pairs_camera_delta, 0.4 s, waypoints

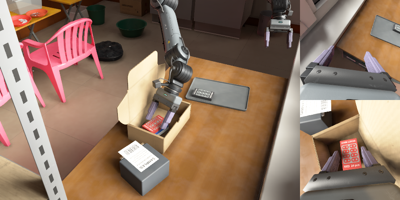R 24 81 1076, -44 89 11, -71 -42 57, 68. L 627 -269 1381, -8 99 -8, -99 -7 11, 94. Base. Camera 761, -1 -80 -60

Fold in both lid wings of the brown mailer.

R: position x=+24 y=-55 z=-3 rotation rx=+0.7 ry=-4.3 rz=-3.2 grip=+1 | L: position x=-21 y=-1 z=+12 rotation rx=+1.8 ry=+10.0 rz=+5.9 grip=-40 | base forward=+0 left=+0 turn_left=+0.0
